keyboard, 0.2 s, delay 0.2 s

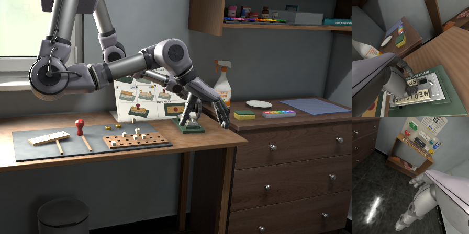R 97 341 1089, 0 100 0, 99 0 15, 96, tips 15 -12 123, 26 105 124, 5 106 125, -16 106 122, -40 102 103. L 112 561 1857, 0 100 0, -86 0 -52, 12, tips 15 -28 124, 22 -67 125, 5 -44 67, -11 -40 60, -27 -38 55. Base. Camera 1413, 2 29 96, 100 -6 0

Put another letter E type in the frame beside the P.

L> r5 z7 thumb 0 1 0 middle 0 0 1 little 0 -1 1
